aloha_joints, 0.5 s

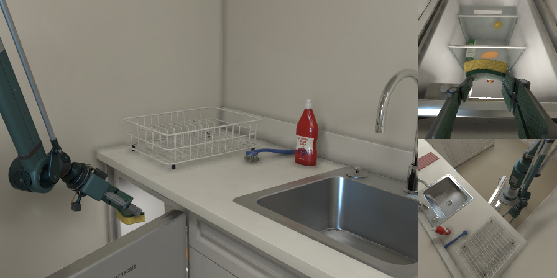R joints -34 39 159 -35 51 47, 821 376 778, 77 -1 -64, 1 100 0, 73. Torso joints 72. Camera 127 -1011 1406, 58 78 -25, 80 -60 0
[-0.596, 0.682, 2.768, -0.604, 0.884, 0.826, 0.44, 0.072]

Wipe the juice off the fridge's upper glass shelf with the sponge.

[-0.591, 0.901, 2.766, -0.685, 0.888, 0.915, 0.44, 0.072]
